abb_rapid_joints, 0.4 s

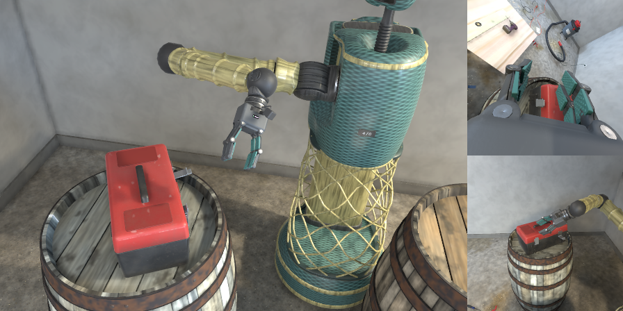R joints 138 80 65 135 62 74 31, 651 -389 1196, 82 -11 -56, 20 -86 47, 58. Torso joints 595. Camera 1505 -243 1894, -77 -15 -62, -20 98 1
MoveAbsJ [138.3,79.8,65.0,134.6,61.7,74.3,31.0], vmax, fine, tool0;
g_MoveTo 58.3;
Set_torso [595.1];

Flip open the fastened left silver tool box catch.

MoveAbsJ [135.4,84.6,60.2,130.2,61.9,71.6,15.4], vmax, fine, tool0;
g_MoveTo 50.3;
